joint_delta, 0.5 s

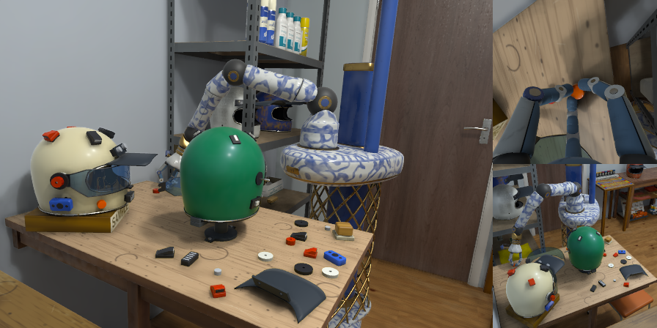R joints 39 69 -21 84 90 28 78, 475 -459 17, 42 -19 -89, -82 34 -46, 16, tips 0 -11 143, 17 4 146, -18 4 146. Torso joints 588. Base. Camera 1078 852 429, -61 -77 -21, -79 61 5

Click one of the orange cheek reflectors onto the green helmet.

R499473499532503501486485t500500500i487498495m513498495 B500500500
